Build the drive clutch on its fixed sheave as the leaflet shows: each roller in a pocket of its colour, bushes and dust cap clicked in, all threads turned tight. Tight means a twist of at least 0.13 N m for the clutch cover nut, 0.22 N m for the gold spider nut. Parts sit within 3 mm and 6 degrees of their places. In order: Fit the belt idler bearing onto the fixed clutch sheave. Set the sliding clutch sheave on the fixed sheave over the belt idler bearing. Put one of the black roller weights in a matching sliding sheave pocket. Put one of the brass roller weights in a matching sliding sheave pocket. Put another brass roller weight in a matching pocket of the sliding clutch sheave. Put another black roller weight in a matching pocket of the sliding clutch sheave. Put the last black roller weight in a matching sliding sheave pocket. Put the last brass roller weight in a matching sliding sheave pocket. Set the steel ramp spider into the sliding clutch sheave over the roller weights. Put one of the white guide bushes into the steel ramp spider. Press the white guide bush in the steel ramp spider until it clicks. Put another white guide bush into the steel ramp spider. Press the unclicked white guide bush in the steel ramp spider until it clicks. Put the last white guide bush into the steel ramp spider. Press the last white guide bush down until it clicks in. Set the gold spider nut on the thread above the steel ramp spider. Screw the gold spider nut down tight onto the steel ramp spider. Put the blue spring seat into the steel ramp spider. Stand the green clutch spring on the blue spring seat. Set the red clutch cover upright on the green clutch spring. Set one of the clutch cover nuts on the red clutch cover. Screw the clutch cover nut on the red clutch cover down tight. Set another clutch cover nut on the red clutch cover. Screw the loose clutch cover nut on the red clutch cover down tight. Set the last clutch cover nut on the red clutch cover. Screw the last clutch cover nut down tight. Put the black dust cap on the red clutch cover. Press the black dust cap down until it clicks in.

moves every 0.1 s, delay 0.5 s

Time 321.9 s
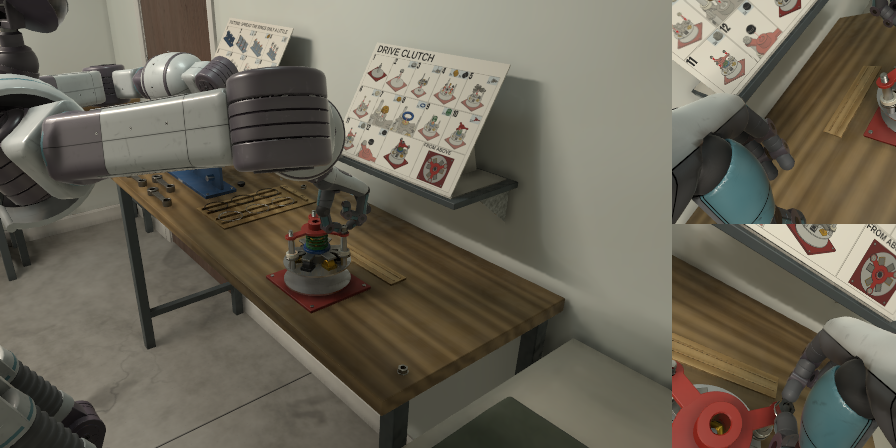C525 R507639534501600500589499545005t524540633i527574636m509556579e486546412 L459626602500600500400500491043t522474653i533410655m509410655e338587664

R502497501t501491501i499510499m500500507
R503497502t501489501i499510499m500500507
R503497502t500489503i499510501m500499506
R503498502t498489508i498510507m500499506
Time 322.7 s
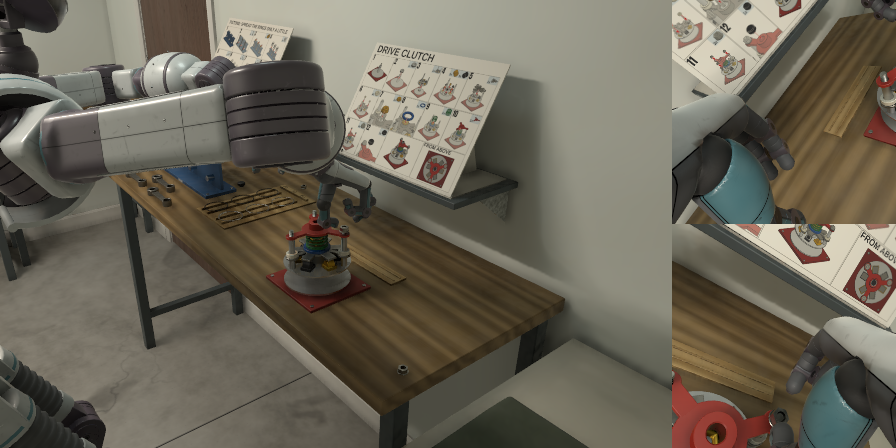C525 R509636534501600499589499545026t524526635i525589635m509555589e486545412 L459626602500600500400500491043t522474653i533410655m509410655e338587664

R505500503i500501503
R505500503t499501501
R505500503t499500500
R505500503t498499500
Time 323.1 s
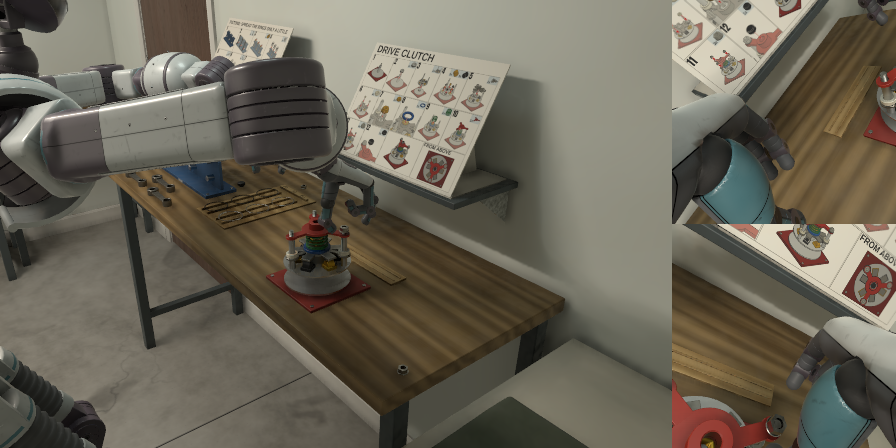C525 R510636536501600499589499545047t522512652i521604653m509554593e486544413 L459626602500600500400500491043t522474653i533410655m509410655e338587664

R505500508t499499500
R505500513
R507500514
R510500511
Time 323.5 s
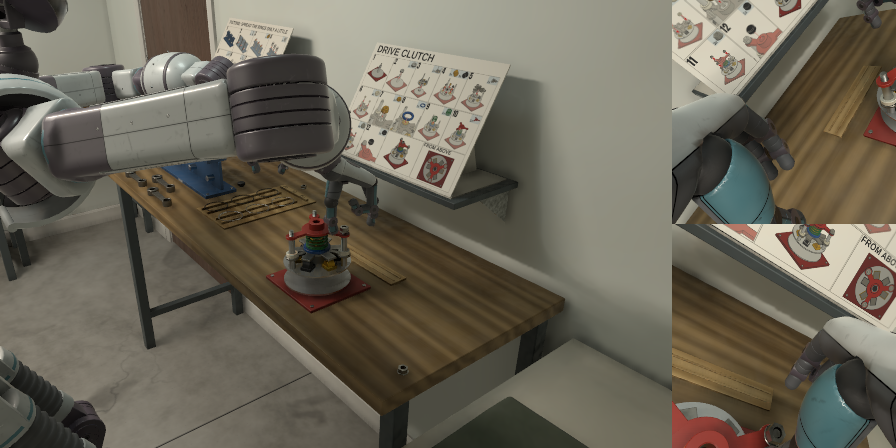C525 R512636537501600499589499545047t522513653i521604655m509554593e487544415 L459626602500600500400500491043t522474653i533410655m509410655e338587664

R512501507t500505500
R512501503t498507500e502504503
R512501498t497508500
R512501495500500500500t495508500
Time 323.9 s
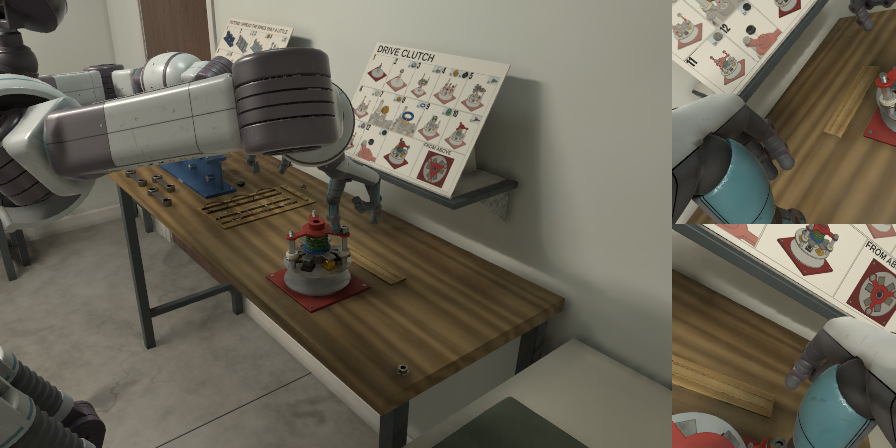C525 R514636541501600499589499545052t522507653i521604655m509554593e488542419 L459626602500600500400500491043t522474653i533410655m509410655e338587664

R510500492t493507499
R508500489t490505499
R504500487t490501499
R499500487t493497500
